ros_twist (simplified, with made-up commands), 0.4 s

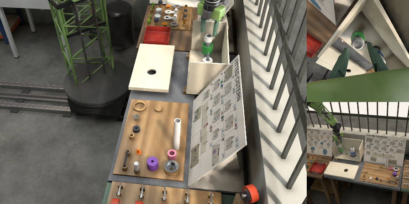R 798 243 972, 1 0 -100, 96 30 1, 50. Base. Camera 1702 -682 1819, -58 39 -71, 58 82 -2

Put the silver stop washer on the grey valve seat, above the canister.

twist: {linear: {x: 0.033, y: -0.133, z: 0.115}, angular: {x: -0.01, y: 0.01, z: 0.00}}
gripper: {position: 0.041}
cmd_vel: {linear: {x: 0.000, y: 0.000}, angular: {z: 0.000}}
